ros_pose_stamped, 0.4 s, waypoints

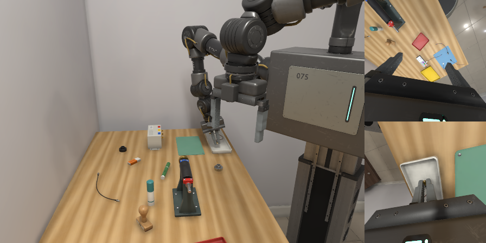R -54 -511 43, -21 18 -96, 73 -62 -27, 7. L 451 -74 387, 0 0 -100, 0 100 0, 110. Base. Camera 964 261 635, -66 -66 -36, -71 71 0
right_pose: {position: {x: -0.0536, y: -0.5114, z: 0.0426}, orientation: {x: -0.899, y: -0.415, z: 0.058, w: 0.125}}
right_gripper: {position: 0.0072}
left_pose: {position: {x: 0.4512, y: -0.0738, z: 0.3867}, orientation: {x: 0.000, y: -1.000, z: 0.000, w: 0.001}}
left_gripper: {position: 0.1100}
base: {forward: 0.0000, left: 0.0000, turn_left: 0.000}

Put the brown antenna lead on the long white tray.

right_pose: {position: {x: -0.0449, y: -0.5028, z: 0.0227}, orientation: {x: -0.900, y: -0.415, z: 0.056, w: 0.120}}
right_gripper: {position: 0.0056}
left_pose: {position: {x: 0.4512, y: -0.0733, z: 0.3866}, orientation: {x: 0.000, y: -1.000, z: 0.000, w: 0.001}}
